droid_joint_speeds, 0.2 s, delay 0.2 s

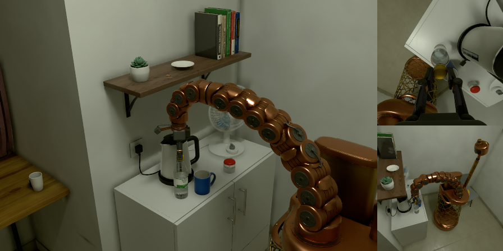R joints 97 15 -9 11 13 30 142, 114 -615 231, 0 -1 -100, -72 -70 1, 30. Torso joints 577. Camera 1157 373 1042, -68 -60 -42, -66 75 -2

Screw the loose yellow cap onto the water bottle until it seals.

[-0.24, -0.06, 0.01, 0.08, -0.21, -0.15, -0.25, 1.00, -0.001]
